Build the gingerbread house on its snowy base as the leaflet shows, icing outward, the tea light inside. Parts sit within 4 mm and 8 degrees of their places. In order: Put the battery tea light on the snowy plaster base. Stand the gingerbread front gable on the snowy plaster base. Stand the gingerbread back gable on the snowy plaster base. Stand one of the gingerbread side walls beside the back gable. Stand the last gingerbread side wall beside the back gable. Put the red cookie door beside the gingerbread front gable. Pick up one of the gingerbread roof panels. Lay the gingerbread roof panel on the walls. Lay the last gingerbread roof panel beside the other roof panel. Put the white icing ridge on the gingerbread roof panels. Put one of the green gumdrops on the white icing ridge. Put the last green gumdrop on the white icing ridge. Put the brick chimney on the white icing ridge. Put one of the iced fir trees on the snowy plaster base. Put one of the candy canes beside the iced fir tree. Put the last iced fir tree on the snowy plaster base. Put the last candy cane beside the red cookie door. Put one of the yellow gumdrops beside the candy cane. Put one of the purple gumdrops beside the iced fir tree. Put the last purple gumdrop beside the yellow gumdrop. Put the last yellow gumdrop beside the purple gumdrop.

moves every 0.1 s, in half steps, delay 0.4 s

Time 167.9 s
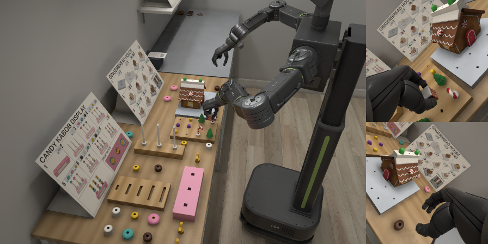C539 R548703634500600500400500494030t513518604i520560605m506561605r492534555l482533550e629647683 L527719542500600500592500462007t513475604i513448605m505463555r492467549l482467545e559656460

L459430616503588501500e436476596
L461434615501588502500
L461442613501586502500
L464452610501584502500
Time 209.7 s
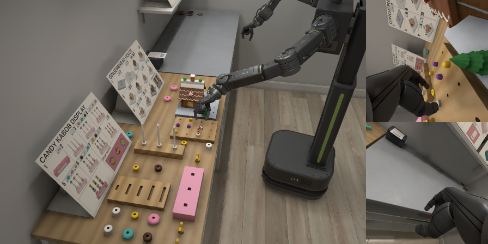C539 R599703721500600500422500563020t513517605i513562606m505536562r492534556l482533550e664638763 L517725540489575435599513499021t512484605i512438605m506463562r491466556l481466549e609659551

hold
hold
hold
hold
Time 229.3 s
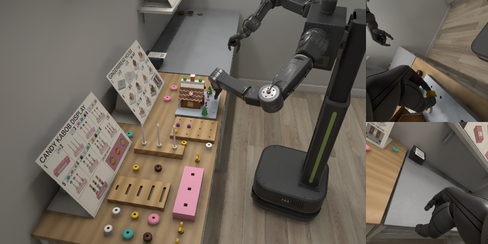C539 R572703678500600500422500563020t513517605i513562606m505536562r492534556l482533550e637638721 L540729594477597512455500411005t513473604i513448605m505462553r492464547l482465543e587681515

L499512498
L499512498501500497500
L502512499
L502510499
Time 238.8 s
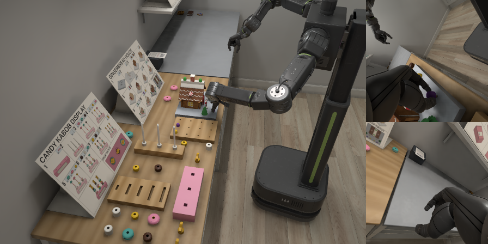C539 R572703678500600500422500563020t513517605i513562606m505536562r492534556l482533550e637638721 L535732570478597513455502410006t513474604i513449605m506463556r492465550l482466545e593675506

hold
hold
Lt501495499i500504499
L503500501t500498500i500501500
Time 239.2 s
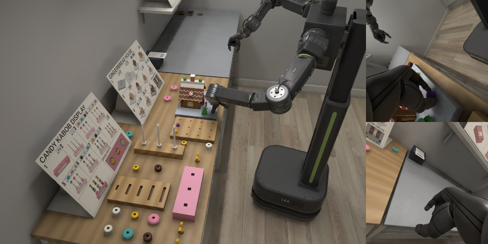C539 R572703678500600500422500563020t513517605i513562606m505536562r492534556l482533550e637638721 L535735570478597513456502410006t513474604i513449605m506463556r492465550l482466545e593676506

Lt500501500i500499500
Li500499500
Lt500502500i500499500
Lt500503500i500498500
Lt500506500i500494500m500500501r500500501
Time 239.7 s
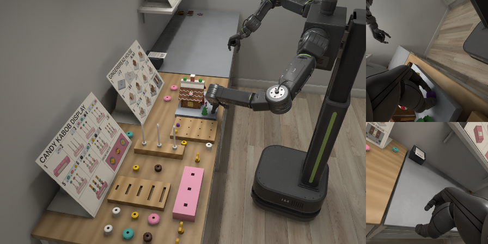C539 R572703678500600500422500563020t513517605i513562606m505536562r492534556l482533550e637638721 L535735569478597513456502410006t513474605i513448606m506463556r492465550l482466545e593676506

Lt500508500i500493499m500500502r500501502l500500501
Lt500507500i499493499m500499503r500502503l500500503
Lt501506500i500498500m500500505r500502503
Ll500500502
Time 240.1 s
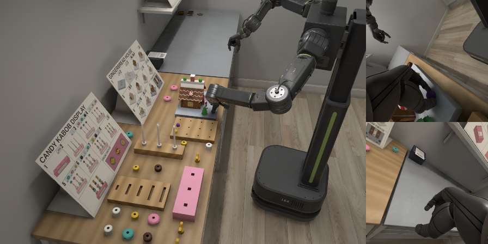C539 R572703678500600500422500563020t513517605i513562606m505536562r492534556l482533550e637638721 L535735570478597513456502410008t513475604i513447606m506463556r492465550l482466545e593676506

Li500502500r500500502l500500501
Ll500500501
Lt501501501m500500501
Lr500499501
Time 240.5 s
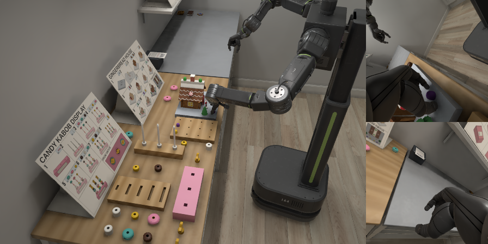C539 R572703678500600500422500563020t513517605i513562606m505536562r492534556l482533550e637638721 L535735570478597513456502410018t512482604i513439605m506463559r492467553l482466547e593676506

Lt501500501l500501501
L504492499
L508478497
L506456494500498500500t500499500
L501436489500494500500t500497499
L475422477500480500500
L443418458500464500500t499498500
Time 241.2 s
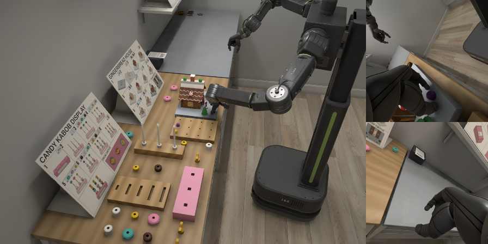C539 R572703678500600500422500563020t513517605i513562606m505536562r492534556l482533550e637638721 L535735570478597513456502410018t513483605i513441605m506464562r492466555l482467550e593676506

L410432442500450500500
L387456431498440501500
L375484427498436501500
L369506427499432503500
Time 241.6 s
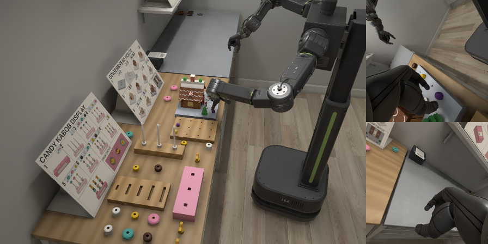C539 R572703678500600500422500563020t513517605i513562606m505536562r492534556l482533550e637638721 L534726568478597512459502409016t513481604i513441605m506464562r492466555l482467550e593671503

L373524432499436503500
L381540437497440503500
L407550452496454501500
L441554470496470501500
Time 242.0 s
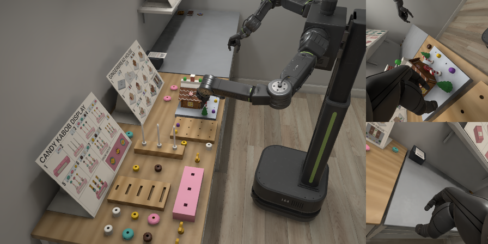C539 R572703678500600500422500563020t513517605i513562606m505536562r492534556l482533550e637638721 L516717557476597504490501400015t512480605i513441605m506464562r492466555l482467550e590668504

L472542486
L490524497
hold
hold
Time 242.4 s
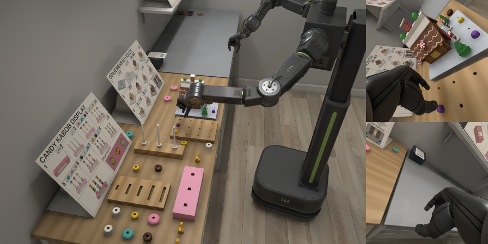C539 R572703678500600500422500563020t513517605i513562606m505536562r492534556l482533550e637638721 L495723545476597495525501403015t512480605i513441605m506464562r492466555l482467550e582673515

hold
L500508500499498503500
L498516501
L496524499
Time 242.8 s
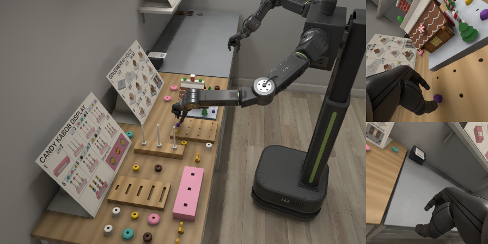C539 R572703678500600500422500563020t513517605i513562606m505536562r492534556l482533550e637638721 L491728543476597493531500405015t512480605i513441605m506464562r492466555l482467550e580674519

L496526499
L497524499
L497520499
L500512500
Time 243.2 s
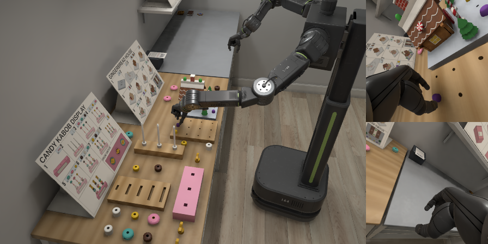C539 R572703678500600500422500563020t513517605i513562606m505536562r492534556l482533550e637638721 L491730543475597492532500405015t512480605i513441605m506464562r492466555l482467550e580675520

hold
hold
hold
Lt501494500i500505501
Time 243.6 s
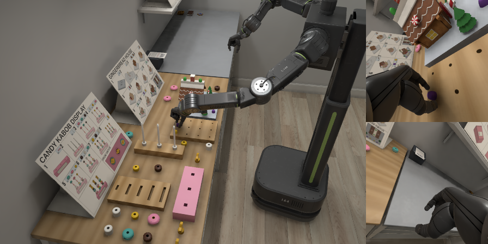C539 R572703678500600500422500563020t513517605i513562606m505536562r492534556l482533550e637638721 L490735543475597492532500405015t512480605i513441605m506464562r492466555l482467550e578676523

Li501510501
Li500505500
Lt500495500i501507499
Lt500495499i501508498
Lt501491497i502512497m500500498r500500498l501500499
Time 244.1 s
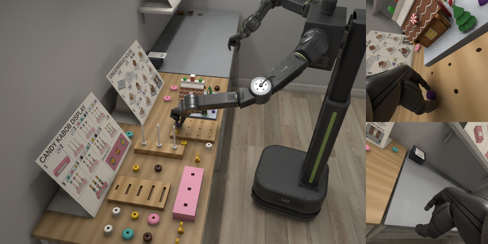C539 R572703678500600500422500563020t513517605i513562606m505536562r492534556l482533550e637638721 L490735543475596492532500405012t512478605i513443606m506464562r492466555l482467550e578677524

Lt501487495i502515495m500500497l501500498
Lt501487496i502514495r500500497
L504492499m500500497l501500498
L504478499r500500498l500500498
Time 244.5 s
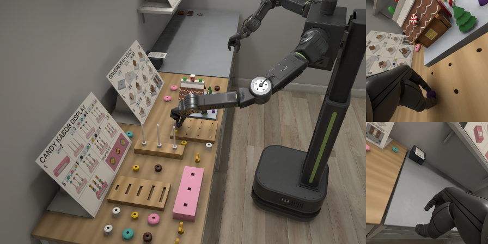C539 R572703678500600500422500563020t513517605i513562606m505536562r492534556l482533550e637638721 L490735543475596492532500405006t513474605i513448606m506463562r492466555l482467550e578677524

L504462501t502489497i502511497m500500497r500500498l500500498
L506448504t501492498i501507498r500500498l500500498
L514432516500502500500t501494498i501506498m500500497r500499498l500499498
L529414534500504500500l500499499
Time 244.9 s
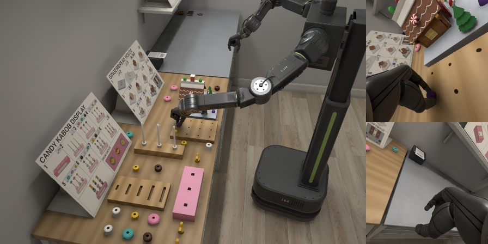C539 R572703678500600500422500563020t513517605i513562606m505536562r492534556l482533550e637638721 L490735543475597492532500405005t512474604i513450606m506463559r492466552l483467547e578677524

L549400557500508500500m500500499
L568392576500510500500t501492498i501508498
L583396592500512500500t501490498i501509498
L590402602502512499500t502489497i502510497m500499499r499499499l500499499
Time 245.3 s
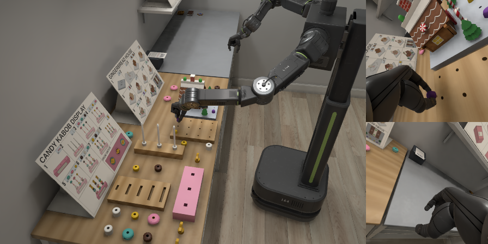C539 R572703678500600500422500563020t513517605i513562606m505536562r492534556l482533550e637638721 L491726544475596491531500405006t512474604i513449606m506463555r492466550l482466545e579674520

L595414611502514499500t502488497i502511496
L599426616504514499500t502487496i502513495m500499498r500499498l500499499
L602442619502516499500
L606458622502516499500l500500499
